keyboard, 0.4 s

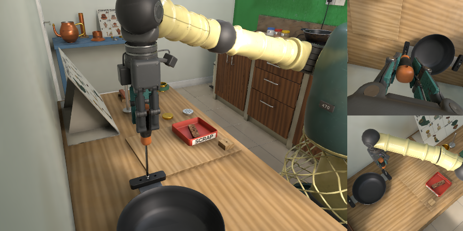R -64 279 516, 0 100 2, 36 2 -93, 31. Base. Camera 531, 0 46 89, 100 0 0

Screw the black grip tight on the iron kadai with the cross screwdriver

> f2 w1 e13 x10
